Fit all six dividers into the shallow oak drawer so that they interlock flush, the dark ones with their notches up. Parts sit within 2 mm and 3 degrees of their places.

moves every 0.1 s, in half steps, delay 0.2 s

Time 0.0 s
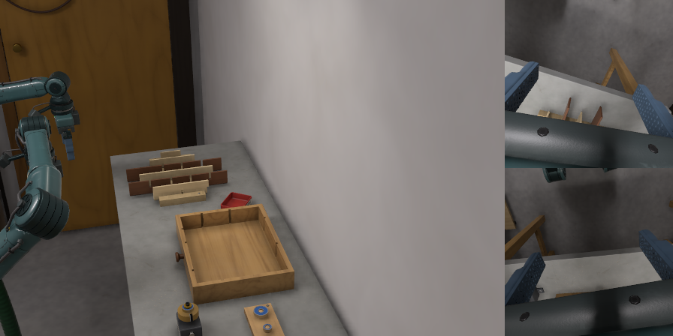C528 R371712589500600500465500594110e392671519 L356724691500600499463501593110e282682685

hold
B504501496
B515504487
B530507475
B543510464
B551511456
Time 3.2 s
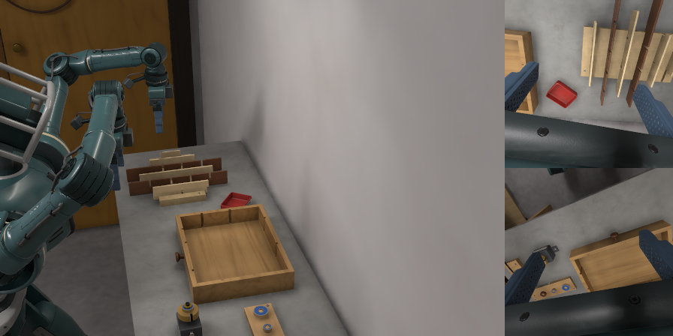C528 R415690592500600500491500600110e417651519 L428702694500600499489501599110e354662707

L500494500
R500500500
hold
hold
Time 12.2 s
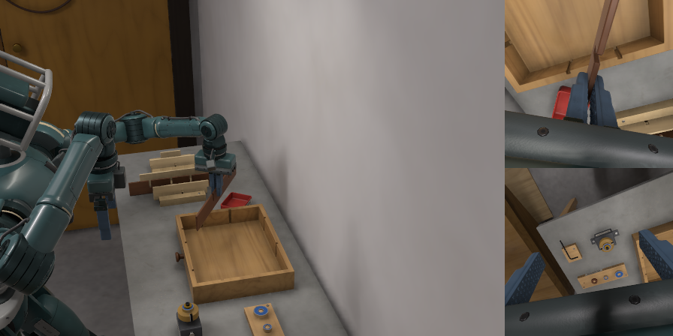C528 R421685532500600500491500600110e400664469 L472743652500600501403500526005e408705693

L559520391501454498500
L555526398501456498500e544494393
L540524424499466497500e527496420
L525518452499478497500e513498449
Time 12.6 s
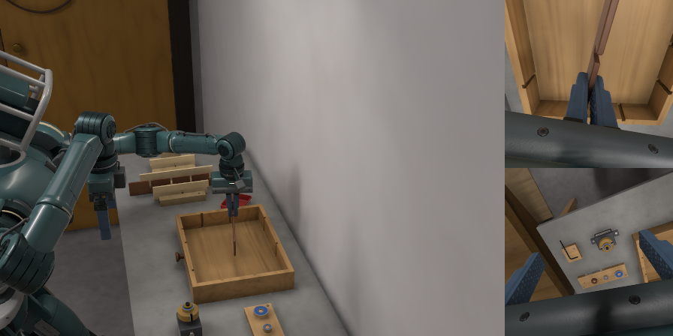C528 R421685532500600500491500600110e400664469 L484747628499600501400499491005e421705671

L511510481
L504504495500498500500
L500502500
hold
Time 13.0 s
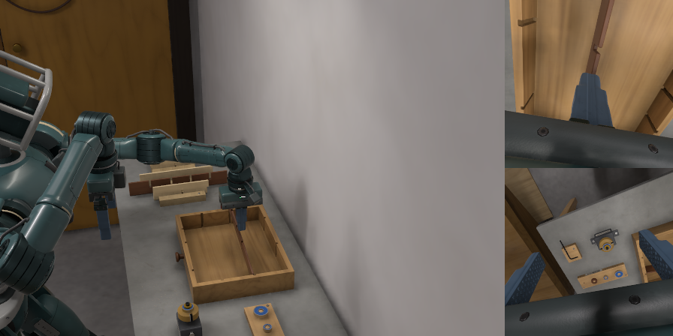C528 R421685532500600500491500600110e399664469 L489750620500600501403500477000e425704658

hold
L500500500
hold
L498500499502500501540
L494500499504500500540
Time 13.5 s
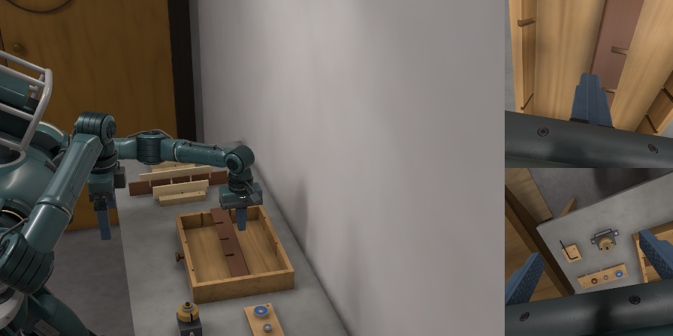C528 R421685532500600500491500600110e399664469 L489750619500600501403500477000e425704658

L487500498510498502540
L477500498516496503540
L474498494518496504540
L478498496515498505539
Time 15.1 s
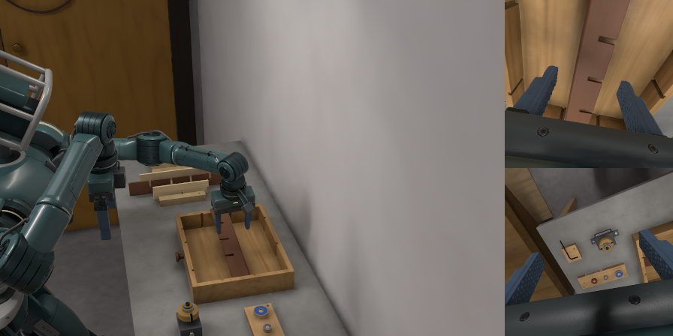C528 R421685532500600500491500600110e399664469 L483750618497599516403501474070e426704655

L496558509
L498554508
L499544506
L498530504
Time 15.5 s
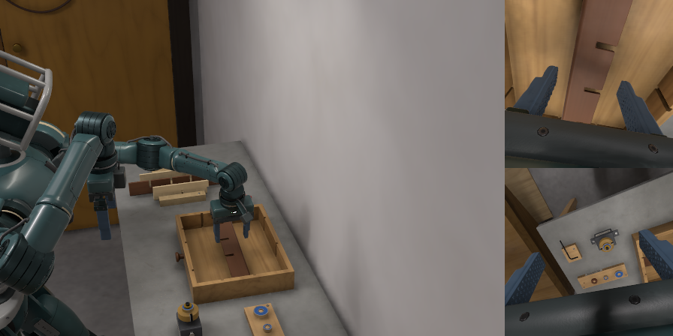C528 R421685532500600500491500600110e399664469 L482759619496599515403500474070e425709657

L498518504
L499512502
L501508503
L500504500
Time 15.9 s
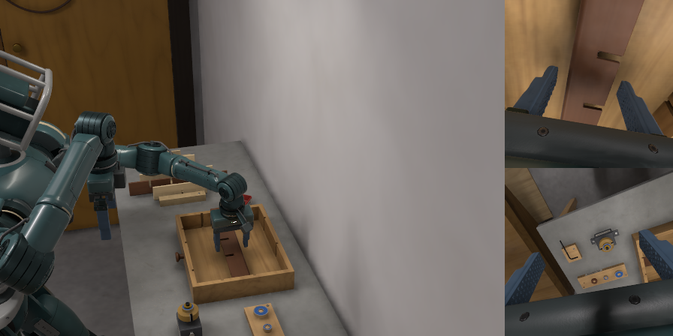C528 R421685532500600500491500600110e399664469 L481766620496599515403500474070e424713657

L500502500
L500500500500500500487
hold
hold
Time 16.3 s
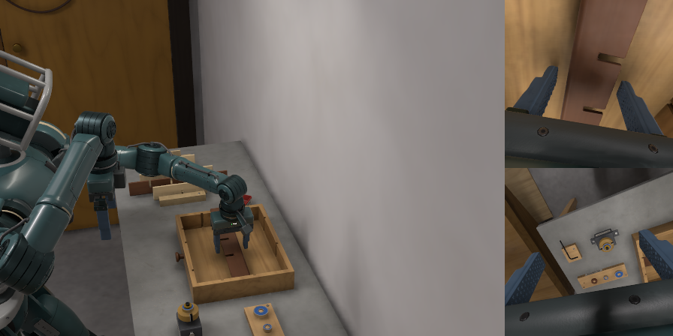C528 R421685532500600500491500600110e399664469 L481768620496599515403500474070e424713657

hold
L500500500500500500479
hold
hold
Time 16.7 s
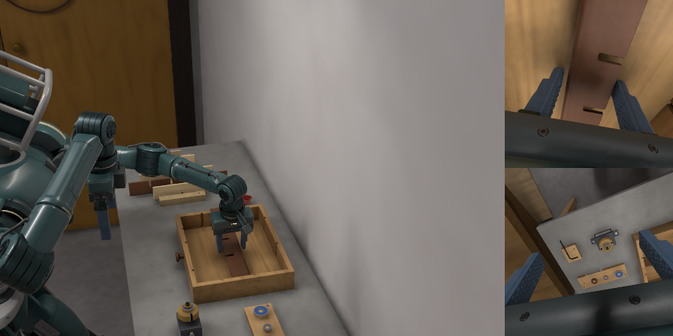C528 R421685532500600500491500600110e399664469 L481768620496599515403500474057e424713657

hold
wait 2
R500500500500500500460 L500478500
R502502501500500500460 L500454500e504470506
R508506511507502499460 L500428500
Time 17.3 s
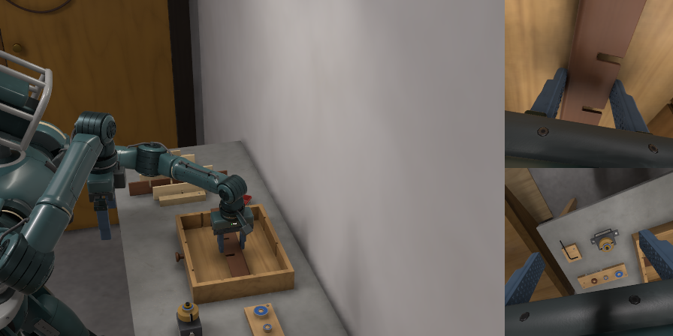C528 R421685532500600500491500600110e399664469 L481768620496599515403500474049e424713657

R518514522516504499460 L499412502500502500500
R537526539529506496460 L506402507497508501500
R552538558540508495460 L514402518496518500500
R560542566546510495460 L527404533489536499500
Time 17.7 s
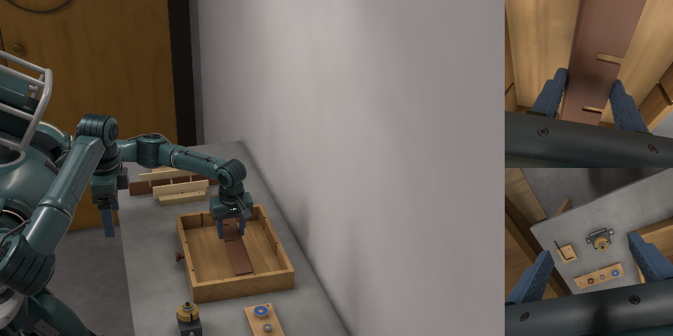C528 R423687534500600506492494600082e400666469 L481753621496599515403500475049e425706659

R561540567549510494465 L538408547485550499500
R561538567550510493500e497540483 L541424553484556501500
R561538567550510493500 L540444550486556502500
R562538565549510494500 L531470537490544502500
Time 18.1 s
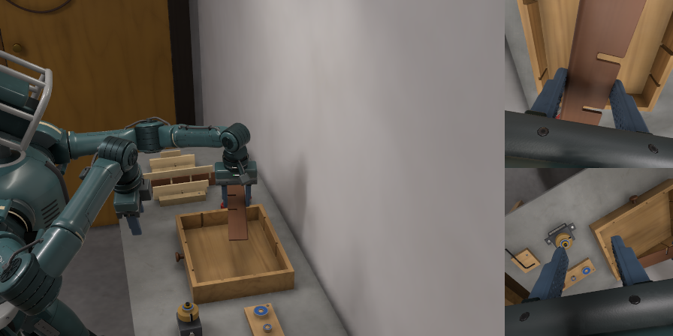C528 R436696547505593537498463593046e402674466 L487732627499600508400499499049e425695661

R561536562549510494500 L519492520493528501500
R561536562551512495500 L510500511
R561534562551512495500
R562534560550512493500
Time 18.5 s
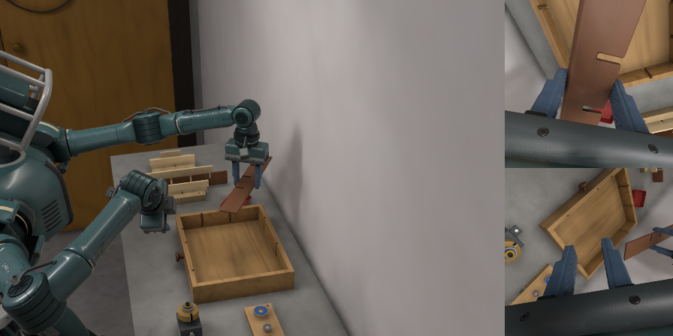C528 R449704561513573567502433574029e403683464 L494725636499600500405499531049e425689658

R562532560548510492500e528544516
R562532560549510494500
R563532559549512494500
R560532555546512495500
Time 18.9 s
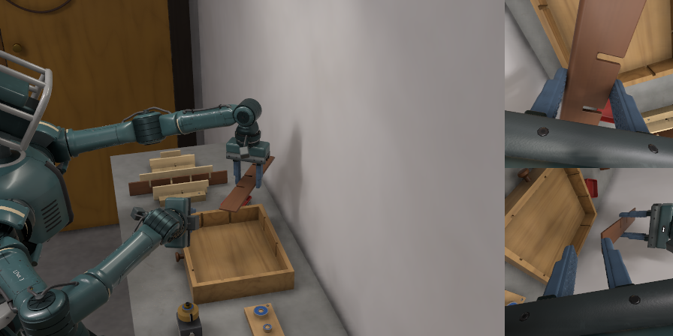C528 R462712575522544587503410544029e408693466 L494725636500600499405500532049e425688658

R558528550545510495500
R546524537535510497500
R529518523523508498500
R515506511514504498500
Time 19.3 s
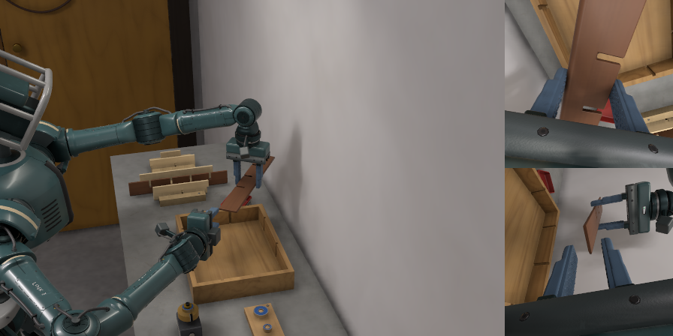C528 R476719587529511595501401511029e415715475 L494725636499600499405500532049e425689658

hold
hold
R501500512
R502500523497500501500
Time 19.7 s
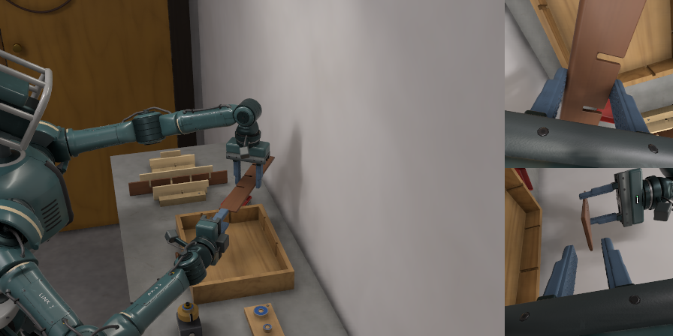C528 R480721590533500595500400499029e415727481 L494725636499600499405500532049e425688658

R502502528e515500516
R503500526e513506519
R504500524e513504519
R508500526e514504522
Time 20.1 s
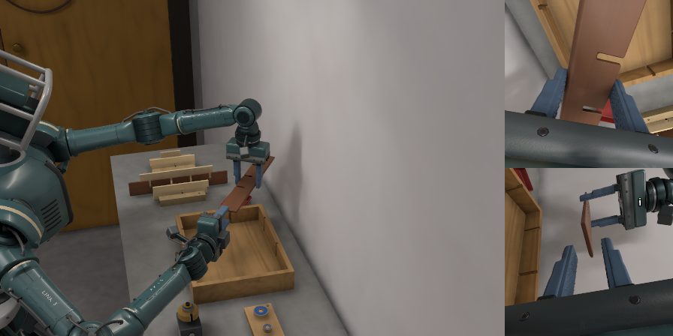C528 R480721594533501594501400501029e417726483 L494725636499600499405500532049e425689658

R515502543e523504535
R519500558e531500548
R514500549
R509500528
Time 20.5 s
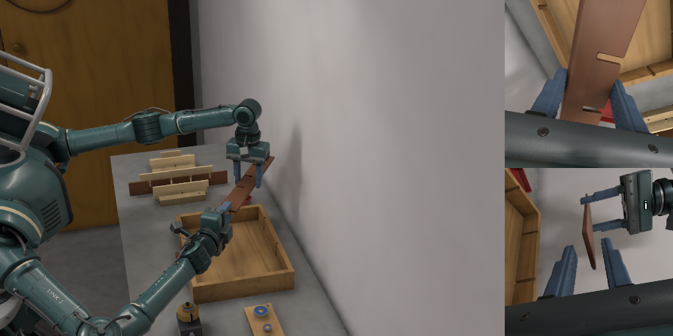C528 R482721601533501595501400501029e421727489 L494725636499600499405500532049e425689658

R506500512
hold
hold
R500500500500500500486
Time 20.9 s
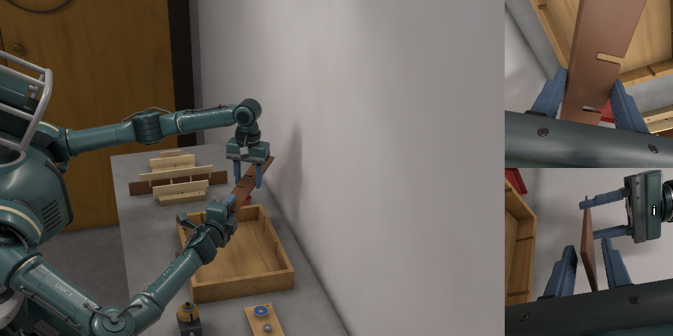C528 R485721608533501594501400501029e425727495 L494725636499600499405500532049e425689658

hold
hold
hold
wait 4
R498500499500500500484
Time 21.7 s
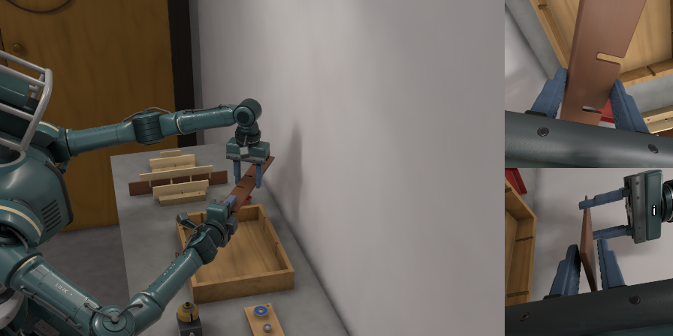C528 R485721609533501594501400501016e425727495 L494725636499600499405500532049e425689658

hold
R500500500
hold
hold
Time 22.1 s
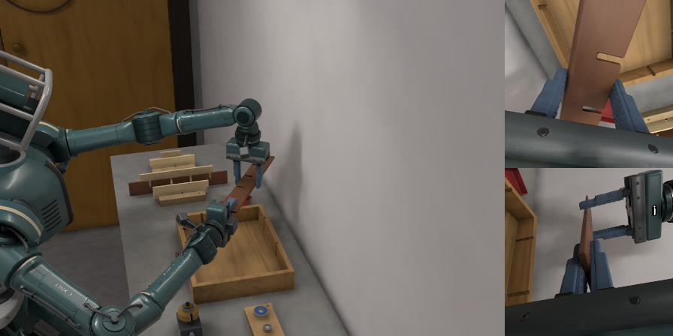C528 R485722609533501594501400501006e425727495 L494725636499600499405500532049e425689658

L500500500500502500500
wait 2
L498500499500500500513
hold
L500502500
hold
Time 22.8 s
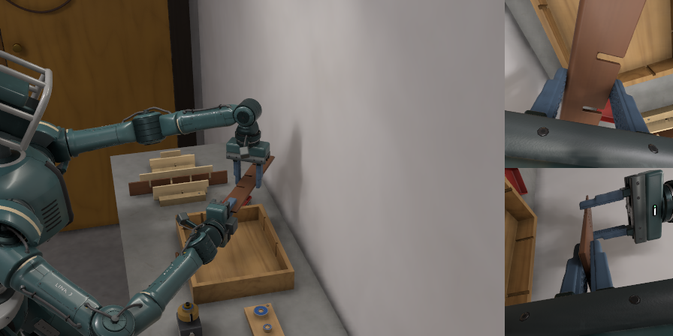C528 R485721608533501594501400501006e425727495 L494725636499600499405500532052e425689658

L500498500
L500490500
L500478500
L498458499
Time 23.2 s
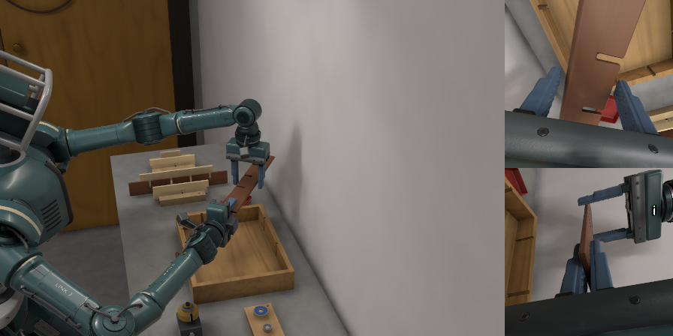C528 R485722609533501594501400501006e425727495 L494725636499600499405500532062e425689658

L498442499
L500450500
L500470500500500500468
R500500500505500509500 L500488500
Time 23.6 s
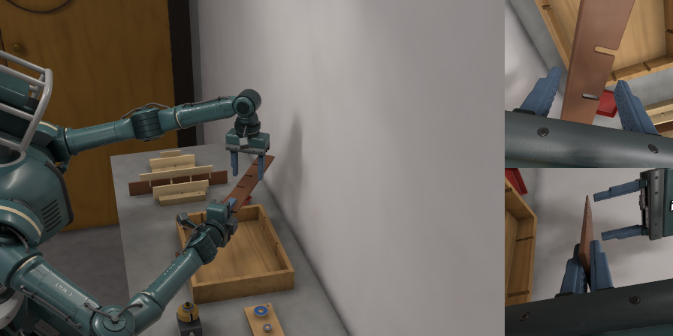C528 R485722609533501594501400501006e425727495 L494716636500600499405500532062e425683655

R500500500508500521500 L500496500
R500500500513500542500 L502500501
R500500500521500559500
R500500500524500567500 L502500501
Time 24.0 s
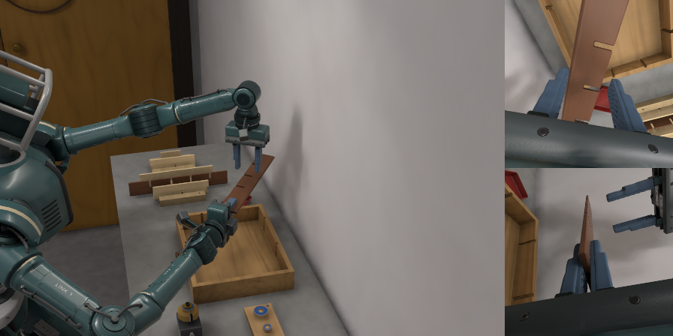C528 R485722609533501594509400498006e425726495 L494712636500600499405500533042e425680652

R502500501523500568500 L502500501501502498500
R503498499523500568500
R501502498523500568500 L499500502500500500500
R500500500524500567500 L500500500
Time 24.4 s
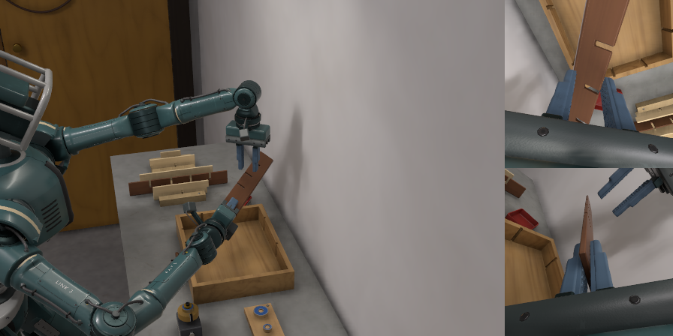C528 R485721609533501595553417482006e426723495 L495712636500600500406500533030e425680652

R500500500524500567500
R500500500523500568500
R503500499522500566500
R502500501517500548500
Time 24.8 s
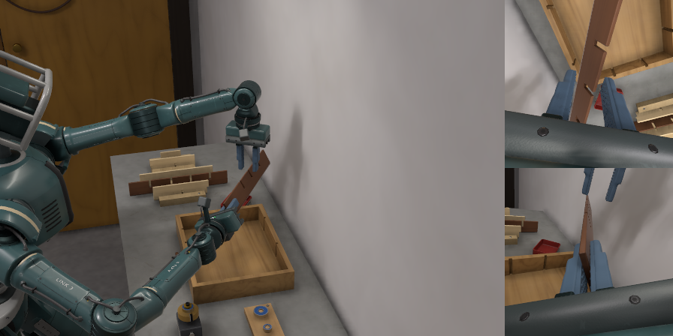C528 R485722609532501595586459471006e427721494 L495712636500600499406500533030e425680652

R500502500512500530500
R500500500507500514500
hold
hold
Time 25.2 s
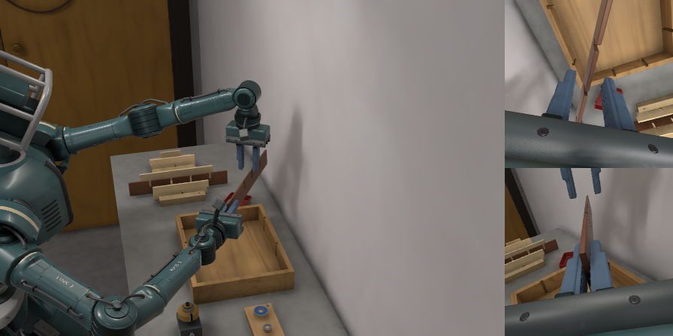C528 R485722609532500595595498468006e427720494 L495712636500600500406500533030e425680652

hold
L499506502500498500500
L499514502
L499524502500498500500
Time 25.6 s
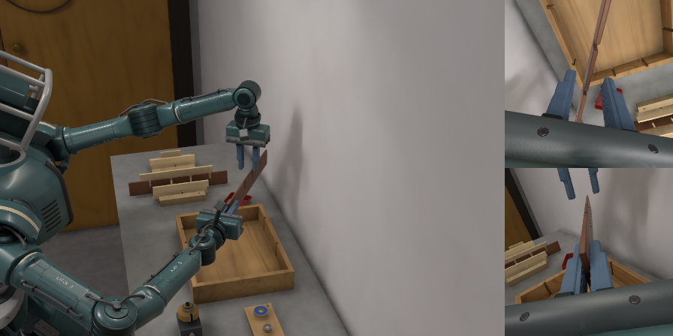C528 R485722608532500595595500468006e427720494 L495712636500600500406500533030e425680652

L500530500500498500500
L499534502e502518519
L500532500500500500486e498514519
L500526500
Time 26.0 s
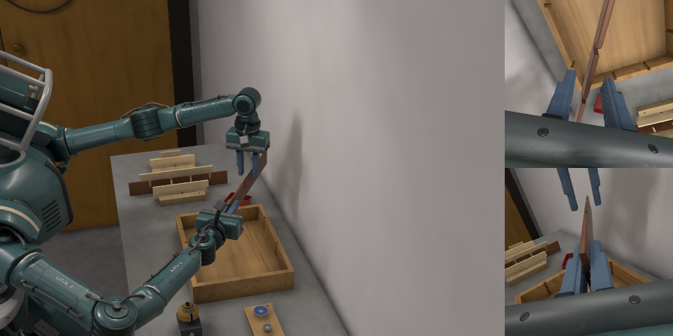C528 R485722608532500595595500468006e427720494 L494718636500600500405500531030e425684655

L500518500
hold
hold
L500500500500500500484
